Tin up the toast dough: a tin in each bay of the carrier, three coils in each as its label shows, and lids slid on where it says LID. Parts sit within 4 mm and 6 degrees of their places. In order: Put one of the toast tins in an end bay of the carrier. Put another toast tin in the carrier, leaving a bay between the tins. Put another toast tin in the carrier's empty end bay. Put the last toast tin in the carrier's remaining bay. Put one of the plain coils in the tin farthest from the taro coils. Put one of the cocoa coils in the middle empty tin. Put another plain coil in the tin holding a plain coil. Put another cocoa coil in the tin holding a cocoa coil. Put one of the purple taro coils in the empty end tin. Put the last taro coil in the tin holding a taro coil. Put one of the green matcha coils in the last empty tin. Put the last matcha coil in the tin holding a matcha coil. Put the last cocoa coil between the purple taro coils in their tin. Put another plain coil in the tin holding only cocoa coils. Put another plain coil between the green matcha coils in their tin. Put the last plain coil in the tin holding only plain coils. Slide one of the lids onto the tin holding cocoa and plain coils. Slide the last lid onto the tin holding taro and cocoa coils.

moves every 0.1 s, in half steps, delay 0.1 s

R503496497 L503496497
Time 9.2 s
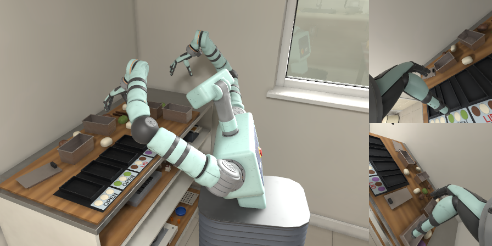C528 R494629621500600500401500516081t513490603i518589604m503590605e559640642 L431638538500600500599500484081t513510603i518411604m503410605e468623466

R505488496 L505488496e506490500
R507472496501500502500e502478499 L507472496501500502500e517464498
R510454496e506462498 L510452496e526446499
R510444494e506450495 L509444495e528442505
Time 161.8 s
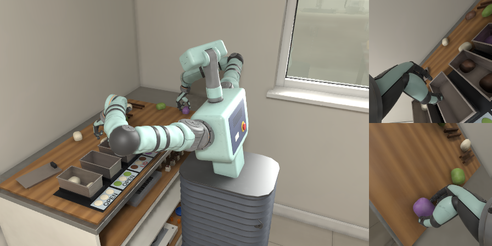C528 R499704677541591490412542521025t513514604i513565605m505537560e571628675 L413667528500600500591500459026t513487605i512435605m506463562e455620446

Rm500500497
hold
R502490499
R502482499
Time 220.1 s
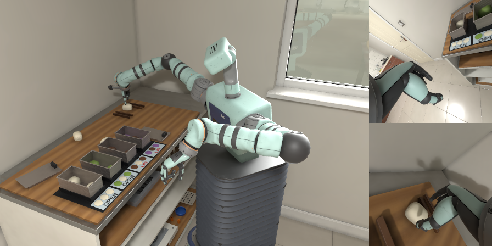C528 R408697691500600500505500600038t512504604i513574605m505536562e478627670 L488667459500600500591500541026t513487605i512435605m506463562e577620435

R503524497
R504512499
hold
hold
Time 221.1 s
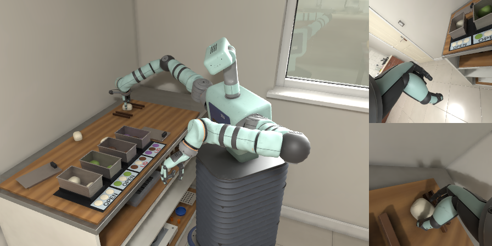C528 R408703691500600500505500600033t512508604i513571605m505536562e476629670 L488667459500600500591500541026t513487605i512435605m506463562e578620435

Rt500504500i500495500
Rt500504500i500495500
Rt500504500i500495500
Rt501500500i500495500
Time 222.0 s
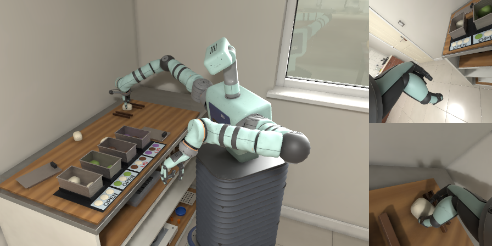C528 R408703691500600500505500600024t513514604i513563605m505536560e476629670 L488667459500600500591500541026t513487605i512435605m506463562e578620435

Rm500500497
hold
R502492499
R502486499i500494500m500501498
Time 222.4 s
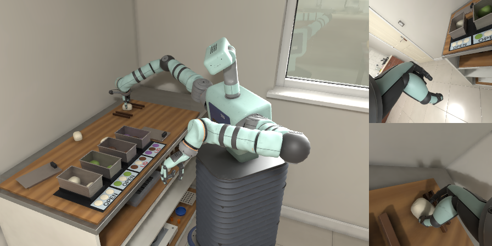C528 R408703691500600500505500600022t513515604i513563605m505536557e476629670 L488667459500600500591500541026t513487605i512435605m506463562e578620435

R503476500
R503464500
R503450497500498500500
R503436497500494500500
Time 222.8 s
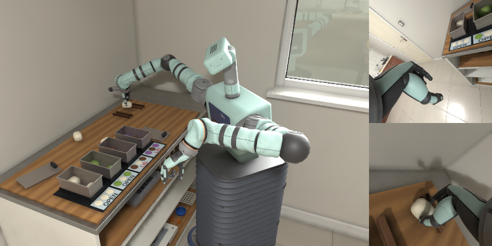C528 R408697691500600500505500600022t513515604i513562606m505537555e477628671 L488667459500600500591500541026t513487605i512435605m506463562e578620435

R506432482500488500500
R507436457500482500500
R508444430500478500500
R509456410500476500500t500507500i500494499
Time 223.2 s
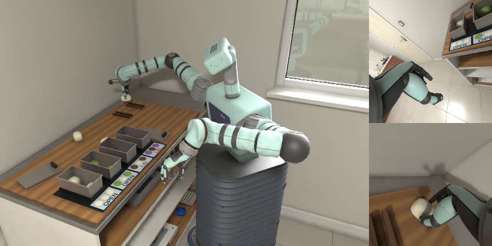C528 R408684684500600500494500600022t513515604i513561606m505537555e483627674 L488667459500600500591500541026t513487605i512435605m506463562e578620435

R511468400500474500500
R511478397500474500500
R512482394499474498500
R512486392499474498500
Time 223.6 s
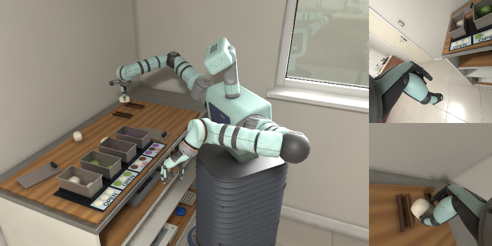C528 R410678662499600500474499597021t512516605i512561606m505537555e484625674 L488667459500600500591500541026t513487605i512435605m506463562e577620435

R513490393499476498500
R512492394499476498500
R510494393499476498500e463482463
R510494393500476500500
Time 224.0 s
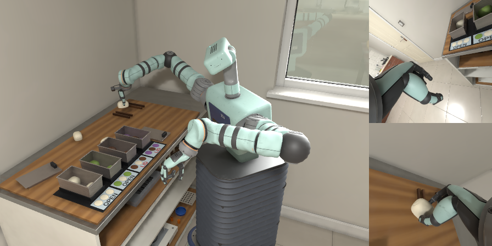C528 R412676639500600500456500590021t512516605i512561606m505537555e478624670 L488667459500600500591500541026t513487605i512435605m506463562e577620435

R512494394500476500500
R512496394497476500500
R512498394497476500500
R513498396499476498500
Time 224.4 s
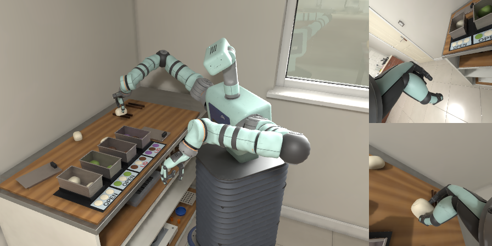C528 R414676615500600500441500580021t512516605i512561606m505537555e470620660 L488667459500600500591500541026t513487605i512435605m506463562e578620435

R513496396500476500500
R510496396498476501500
R510498396497476500500
R511500397499476498500
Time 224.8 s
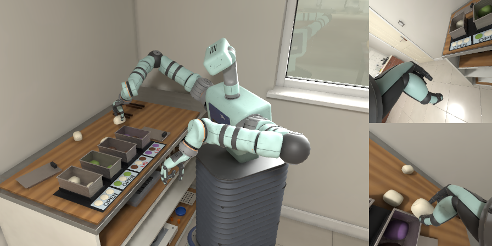C528 R416676592500600500427499568021t512516605i512561606m505537555e461616646 L488667459500600500591500541026t513487605i512435605m506463562e578620435

R513500399500476500500
R511500397498476501500
R511502400497476500500
R509504410497478500500
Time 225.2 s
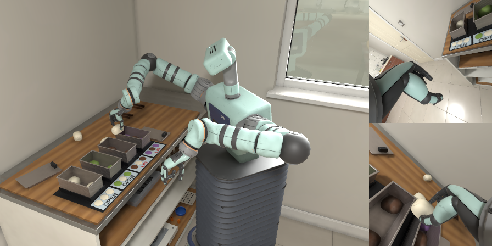C528 R418677569500600501416500554021t512516605i512561606m505537555e455615629 L488667459500600500591500541026t513487605i512435605m506463562e578620435

R508506430498482501500
R506510452498486501500
R503508473498490501500
hold
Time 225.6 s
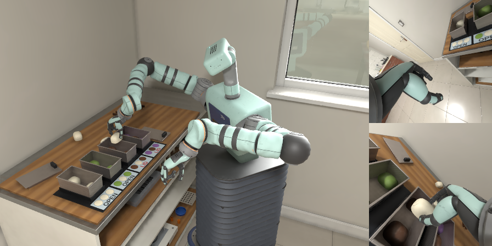C528 R420679554500600500409500543021t512516605i512561606m505537555e452617617 L488667458500600500591500541026t513487605i512435605m506463562e578620435

hold
hold
R501496502
R501500502
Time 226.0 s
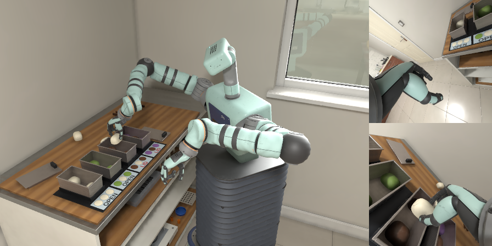C528 R420679554499600500409500541021t512516605i512561606m505537555e452618616 L488667459500600500591500541026t513487605i512435605m506463562e578620435

R503512503499502498500
R504528505
R503544503
R501554502
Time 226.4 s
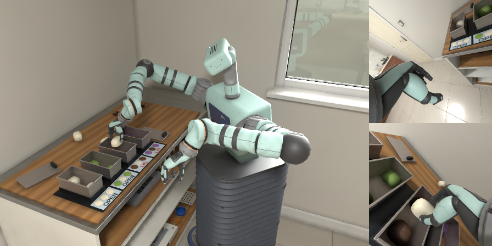C528 R420684554500600500409500542021t512516605i512561606m505537555e451619616 L488667458500600500591500541026t513487605i512435605m506463562e578620435

R503550503
R503540503t499505499i502494499
R501530502
R501520502
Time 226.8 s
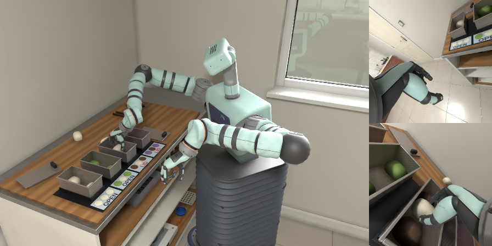C528 R420695554500600500409500542021t512516605i513561606m505537555e449625614 L488667458500600500591500541026t513487605i512435605m506463562e578620435

R503508503
hold
hold
hold
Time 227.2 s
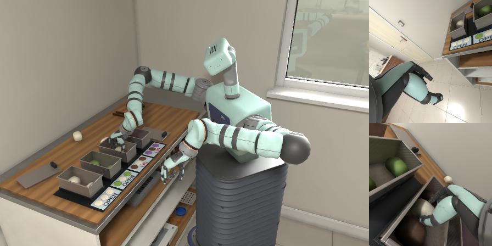C528 R420698554500600500409500542021t511516605i514561606m505537555e448627614 L488667458500600500591500541026t513487605i512435605m506463562e578620435

hold
Rt502506499i500494499
R501498504
hold
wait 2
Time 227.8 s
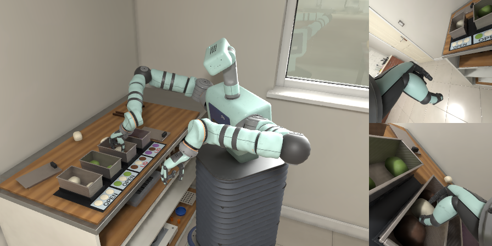C528 R420698554500600500409500542021t513516604i513561605m505537555e448627614 L488667458500600500591500541026t513487605i512435605m506463562e578620435

Rt500503500i500497500
Rt499500500i501500500
Rt500499500i500501500
Rt500498500i500502500
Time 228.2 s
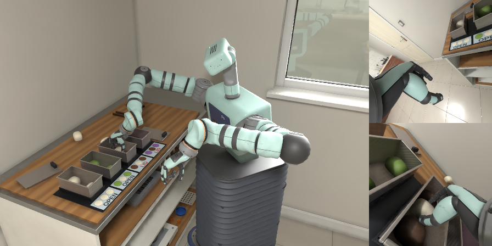C528 R420698554500600500409500542022t512515605i513562606m505537555e448627614 L488667458500600500591500541026t513487605i512435605m506463562e578620435

Rt500498500
Ri500501500
hold
hold
hold
